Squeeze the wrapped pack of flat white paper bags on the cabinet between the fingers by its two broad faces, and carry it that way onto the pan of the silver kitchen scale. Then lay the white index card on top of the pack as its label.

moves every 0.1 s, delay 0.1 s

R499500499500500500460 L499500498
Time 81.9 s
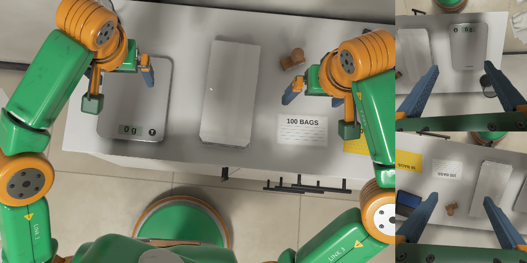C581 R550673293500600499400500504080e561628246 L467665300500600499400500505080e441620258

R497502499500500501460 L496499496500501500500
R494506501501500503460 L493498493500502500500
R489514505503500506460 L487496488499505500500
R484522509504501509472 L482494484498507501500e480496496
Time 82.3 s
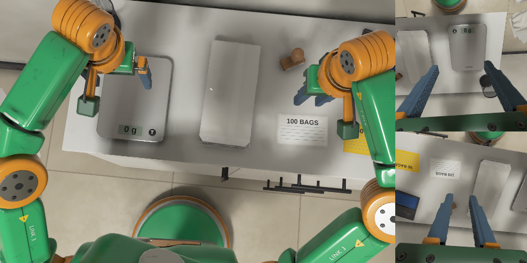C581 R549675294497600500400497504017e561629246 L466664299500600499400500507080e440619257

R480528513505502512500 L481494484498507502500e480498498
R477532516507502514500 L485495488498506501500e486500499
R476534516508502515500 L491497492499504501500e493500500
R476533514507502515500 L496499495
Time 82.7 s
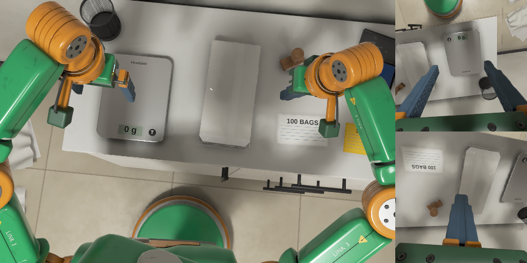C581 R541688300480598508402479505000e565635246 L459662294499600497401499517080e432617255

R477531512507503515500
R478529511508503515500
R479527509508503514500
R480526508508503513500
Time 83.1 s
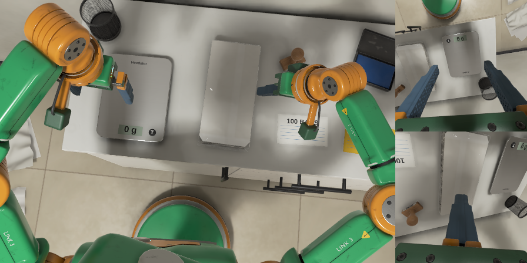C581 R532701305460590519409459506000e570644245 L459661293498600497402498517080e430617255

R481524506508504512500
R482523504508504512500
R483523502508504512500
R484522501508504512500
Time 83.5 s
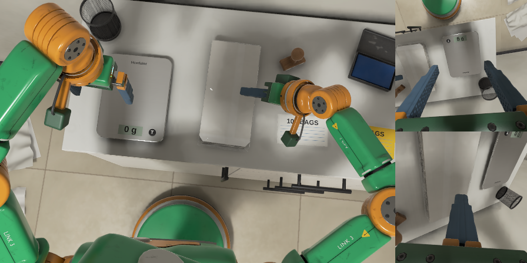C581 R524711308447579531418443505000e573652243 L459661293498600497402498517080e431617255

R486520500507503511500
R489517499506503510500
R492513498505503507500
R495508498504502504500
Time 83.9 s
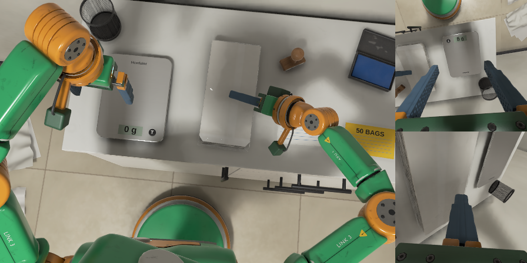C581 R519720308438567541428431503000e574660241 L459661293498600497402498517080e431617255

R497504498502501502500
hold
hold
hold
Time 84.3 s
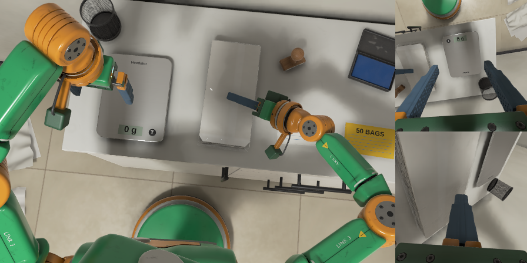C581 R518721308436564543430429502000e575662239 L459661293498600497402498517080e431617255

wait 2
R498499498 L497500498
hold
R498499498 L498500498
hold
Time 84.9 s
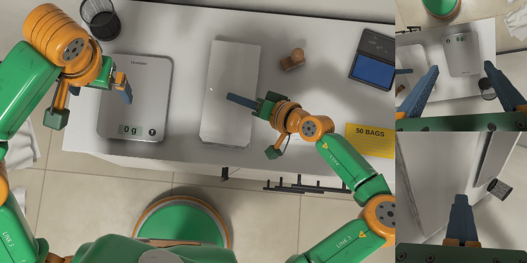C581 R518721308436564543430429502000e575662239 L458661293498600497402498517080e430617255

hold
R499501499
R499504499
R499508499
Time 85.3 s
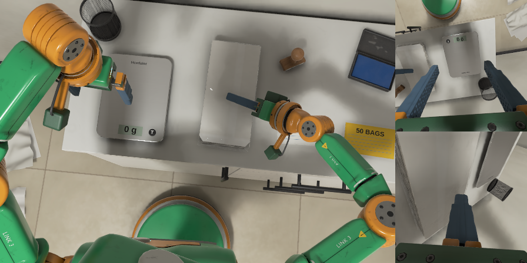C581 R518721308436564543430429502000e575662239 L458661293498600497402498517080e430617255

R499511500e497512502
R499513500e497517500
R500513499e497518498
R500510497
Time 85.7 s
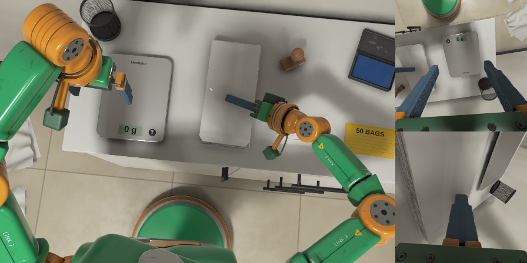C581 R518727308436564543430429502000e574667240 L458661293498600497402498517080e430617255

R499507492
R498507484
R497507478
R496507473
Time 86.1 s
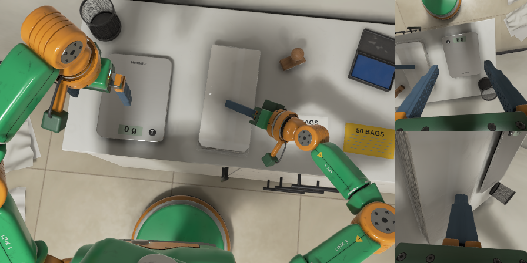C581 R517727304436563544430428501000e575669237 L458661292498600497402499517080e430617255

R496508469
R495508467
R495508467
R496508469
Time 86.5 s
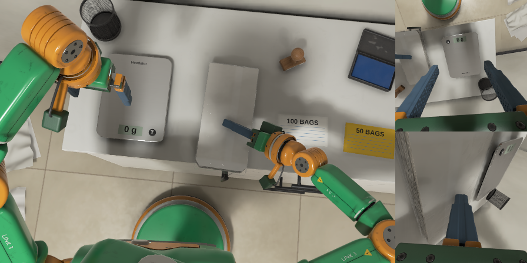C581 R516727291436563545430428501000e578666229 L458661292498600497402499517080e430618255

R497508473
R497504481
R498499488
R499491494
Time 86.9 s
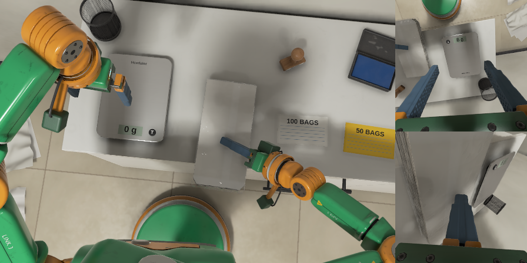C581 R514727282436563544430428501000e581664223 L458661292498600497402499517080e430618255

R499485497
R499485497
R498489497
R498494498
